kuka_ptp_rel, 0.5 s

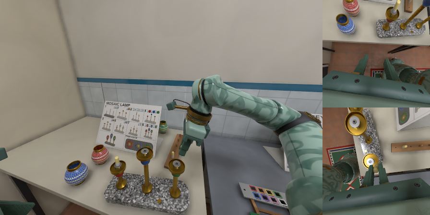R joints 122 78 -78 133 147 -116 -126, 396 -288 224, 20 16 -97, 68 -74 1, 14. L joints 87 42 -55 123 118 -105 -134, 484 97 180, 23 -45 -86, -89 -46 0, 45. Torso joints 210. Base. Head -36 20. Camera 200 -55 484, 76 -55 -34, -59 -81 0

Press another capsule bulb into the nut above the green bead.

R: PTP_REL {A1 -0.25, A2 -0.96, A3 0.71, A4 1.55, A5 0.63, A6 0.83, A7 -1.20}
R: GRIP(0.0)
L: PTP_REL {A1 -0.05, A2 0.04, A3 0.03, A4 -0.03, A5 0.00, A6 0.02, A7 -0.08}
